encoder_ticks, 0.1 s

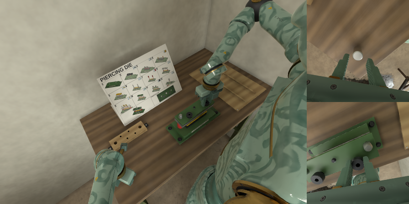R joints 103 44 -122 134 -127 80 -86, 316 -177 137, 0 0 -100, -44 -90 0, 25. L joints 61 60 -79 109 97 -94 1, 407 304 73, 0 0 -100, -97 -24 0, 40. Torso joints 389. Base. Camera 156 298 779, 46 -41 -79, -77 -63 -12
3220,2548,665,3569,607,2954,1074,25,2748,2735,1153,3287,3152,980,2062,40,389,0,0,2048

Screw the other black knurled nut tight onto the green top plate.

3175,2561,717,3571,575,3010,1353,0,2747,2735,1153,3286,3152,981,2061,40,389,0,0,2048
